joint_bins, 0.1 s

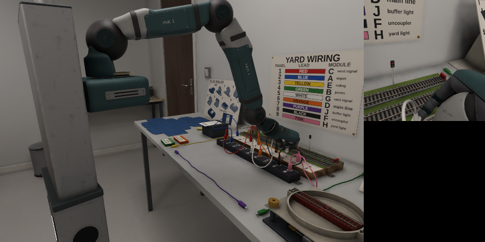R joints 23 73 90 -32 49, 667 -223 72, 51 28 -82, 49 -87 1, 1, tips 15 35 124, 16 58 125, 6 45 65. Torso joints 812. Base. Camera -174 -684 417, 56 79 -24, 81 -59 -4

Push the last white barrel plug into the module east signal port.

128 128 128 128 128 0 128 128 128 128 128 128 128 127 128 128 128 128 128
